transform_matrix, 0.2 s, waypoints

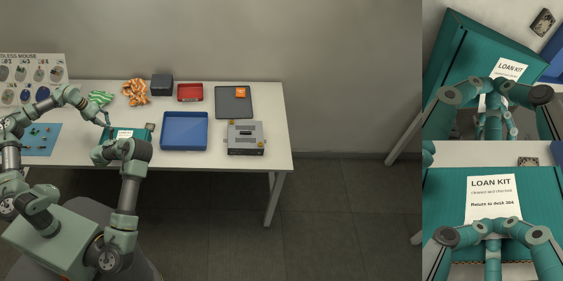R 548 143 107, 72 25 -64, -2 -92 -38, 0, tips 0 -6 147, 7 3 146, -7 5 146. L 596 246 143, 17 -47 -87, 96 -12 25, 0, tips 0 9 147, 6 -3 147, -7 -3 147. Base. Camera -149 -670 1413, 54 26 -80, 41 -91 -1
right matrix: 0.690 -0.024 0.723 0.548 -0.293 -0.923 0.249 0.143 0.662 -0.384 -0.644 0.107; gripper: 0.000; thumb: 0.000 -0.006 0.147; index: 0.007 0.003 0.146; middle: -0.007 0.005 0.146
left matrix: 0.220 0.960 0.171 0.596 0.876 -0.117 -0.469 0.246 -0.430 0.253 -0.866 0.143; gripper: 0.000; thumb: 0.000 0.009 0.147; index: 0.006 -0.003 0.147; middle: -0.007 -0.003 0.147
base: 0.000 0.000 0.000

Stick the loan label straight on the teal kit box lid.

right matrix: 0.691 -0.024 0.723 0.548 -0.292 -0.923 0.249 0.143 0.661 -0.383 -0.645 0.107; thumb: 0.000 0.001 0.143; index: -0.001 0.000 0.142; middle: 0.000 0.000 0.142
left matrix: 0.220 0.960 0.171 0.596 0.875 -0.117 -0.469 0.246 -0.431 0.253 -0.866 0.143; thumb: 0.000 0.005 0.145; index: 0.002 0.000 0.144; middle: -0.002 0.001 0.144
